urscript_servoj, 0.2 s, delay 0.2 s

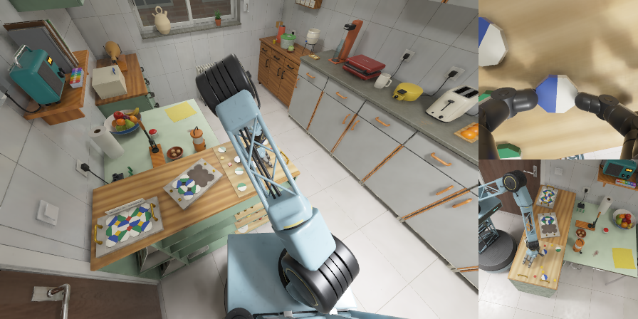R joints -35 52 -34 112 53 33 51, 657 83 35, 0 0 -100, 5 -100 0, 43, tips 0 -36 159, 30 107 169, 0 30 160, -30 112 168. Torso joints 623. Base. Camera 16 200 907, 62 -3 -79, -4 -100 0
servoj([-0.6037, 0.9025, -0.5884, 1.9549, 0.9251, 0.5770, 0.8918])
rq_move(183)
set_thumb([0.000, -0.036, 0.159])
set_index([0.030, 0.107, 0.169])
set_middle([0.000, 0.030, 0.160])
set_ring([-0.030, 0.112, 0.168])
set_torso([0.623])
set_base([0.000, 0.000, 0.0000])

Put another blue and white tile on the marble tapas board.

servoj([-0.7289, 0.8714, -0.6008, 1.9794, 0.9089, 0.5810, 1.0193])
rq_move(208)
set_thumb([0.000, -0.034, 0.157])
set_index([0.030, 0.105, 0.170])
set_middle([0.000, 0.026, 0.159])
set_ring([-0.030, 0.106, 0.171])
